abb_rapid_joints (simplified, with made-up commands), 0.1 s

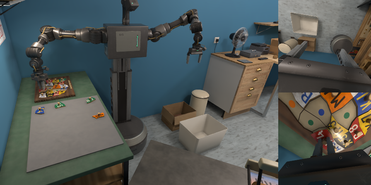R joints 83 114 -109 95 -64 1 97, 126 -717 56, 0 0 -100, 45 90 0, 15. L joints -13 118 6 120 -69 19 129, 360 522 257, 0 0 -100, 0 -100 0, 110. Torso joints 792. Base. Camera 1589 -471 718, -82 33 -46, 35 93 4
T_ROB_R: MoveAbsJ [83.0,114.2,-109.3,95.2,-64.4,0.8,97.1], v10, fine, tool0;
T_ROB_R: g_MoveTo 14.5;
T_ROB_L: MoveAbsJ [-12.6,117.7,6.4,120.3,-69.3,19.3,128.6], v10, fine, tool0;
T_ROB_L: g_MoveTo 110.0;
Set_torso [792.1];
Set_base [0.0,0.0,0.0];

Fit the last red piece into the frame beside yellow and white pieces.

T_ROB_R: MoveAbsJ [83.4,113.7,-111.9,94.8,-62.0,0.4,97.2], v150, fine, tool0;
T_ROB_R: g_MoveTo 9.4;
T_ROB_L: MoveAbsJ [-12.5,117.7,6.3,120.3,-69.3,19.3,128.5], v10, fine, tool0;
